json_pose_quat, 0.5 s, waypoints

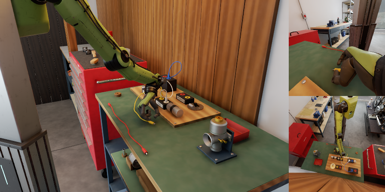R 284 -423 20, -36 -49 -79, -85 52 7, 10, tips 17 29 106, 18 65 108, 6 43 74, -10 40 66. Base. Camera -583 -719 518, 86 33 -38, 35 -94 -3
{"arm": {"position": [0.284, -0.423, 0.020], "rotation": [0.296, 0.470, -0.821, 0.129], "gripper": 0.010, "thumb": [0.017, 0.029, 0.106], "index": [0.018, 0.065, 0.108], "middle": [0.006, 0.043, 0.074], "ring": [-0.010, 0.040, 0.066]}, "base": [0.000, 0.000, 0.000]}

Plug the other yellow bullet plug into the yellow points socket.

{"arm": {"position": [0.279, -0.415, 0.001], "rotation": [0.255, 0.517, -0.806, 0.135], "thumb": [0.018, 0.030, 0.106]}}
